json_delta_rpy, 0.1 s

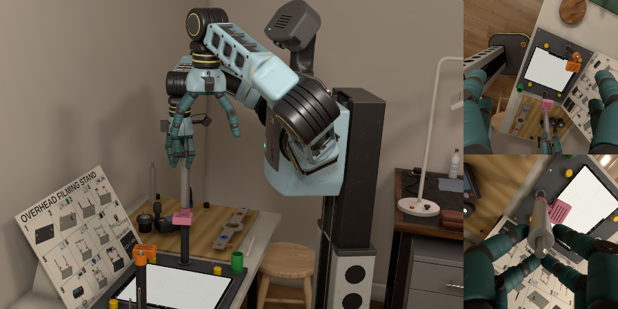R 357 -91 331, 0 0 -100, -29 96 0, 22, tips 19 -19 131, 19 20 131, -19 7 127, -19 -7 127. L 312 235 513, 0 0 -100, 100 0 0, 112, tips 19 66 131, 19 -66 131, -19 -66 131, -19 66 131. Base. Camera 400 1413 820, -12 -95 -29, -99 11 4

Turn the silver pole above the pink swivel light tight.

{"right": {"position": {"x": -2.2, "y": 2.6, "z": 0.1}, "rotation": {"roll": 0.0, "pitch": 0.0, "yaw": 11.6}, "grip": 0.32, "thumb": {"thumb_x": 0.1, "thumb_y": -6.5, "thumb_z": 0.0}, "index": {"index_x": 0.0, "index_y": 6.0, "index_z": 0.0}, "middle": {"middle_x": 0.0, "middle_y": 11.1, "middle_z": 2.2}, "ring": {"ring_x": 0.0, "ring_y": -10.1, "ring_z": 2.2}}, "left": {"position": {"x": 0.2, "y": 0.4, "z": -0.1}}}
